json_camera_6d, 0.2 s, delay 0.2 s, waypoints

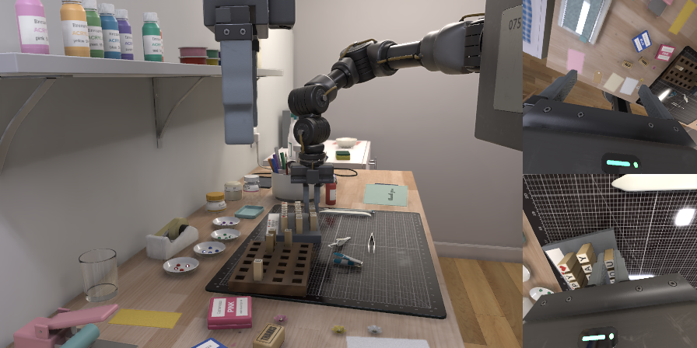R 135 92 1153, 2 98 21, 100 -1 -7, 14. L -16 -47 376, 2 98 22, 2 -22 98, 110. Base. Camera 1106, -2 -98 -22
{"right": {"position": [0.135, 0.092, 1.153], "rotation": [0.064, -0.211, 0.975, 0.998, -0.007, -0.066], "gripper": 0.014}, "left": {"position": [-0.016, -0.047, 0.376], "rotation": [-1.000, 0.018, 0.019, 0.015, -0.216, 0.976], "gripper": 0.110}, "base": [0.000, 0.000, 0.000]}

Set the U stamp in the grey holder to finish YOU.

{"right": {"position": [0.135, 0.092, 1.153], "rotation": [0.051, -0.210, 0.976, 0.999, -0.007, -0.054], "gripper": 0.024}, "left": {"position": [-0.015, -0.047, 0.376], "rotation": [-1.000, 0.018, 0.019, 0.015, -0.216, 0.976], "gripper": 0.110}, "base": [0.001, 0.000, 0.000]}
